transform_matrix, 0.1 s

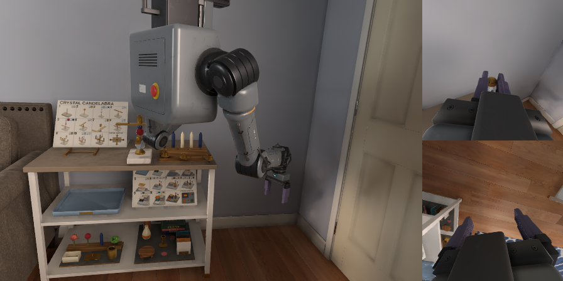R 533 -33 669, 0 0 -100, 0 -100 0, 94. L 562 581 1059, 78 60 -17, 58 -80 -16, 22. Base. Camera -444 -809 1225, 58 78 -24, 81 -59 5
right matrix: 1.000 0.000 -0.001 0.533 0.000 -1.000 0.000 -0.033 -0.001 0.000 -1.000 0.669; gripper: 0.094
left matrix: 0.230 0.583 0.779 0.562 -0.023 -0.797 0.603 0.581 0.973 -0.156 -0.170 1.059; gripper: 0.022
base: 0.000 0.000 0.000

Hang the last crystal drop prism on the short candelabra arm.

right matrix: 1.000 0.000 0.000 0.533 0.000 -1.000 0.000 -0.033 0.000 0.000 -1.000 0.669
left matrix: 0.122 0.579 0.806 0.546 -0.119 -0.798 0.591 0.539 0.985 -0.167 -0.028 1.092; gripper: 0.011
